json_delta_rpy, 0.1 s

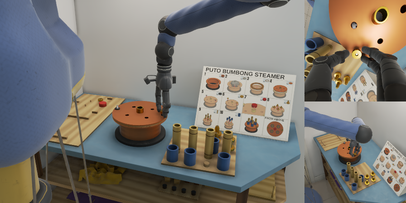R 561 -387 139, -1 -1 -100, 97 25 -1, 33, tips 0 -28 177, 15 27 178, -15 28 178. Base. Camera -616 -450 696, 91 9 -40, 10 -100 0

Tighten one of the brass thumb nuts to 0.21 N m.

{"arm": {"rotation": {"roll": 0.4, "pitch": 0.4, "yaw": 10.4}}}
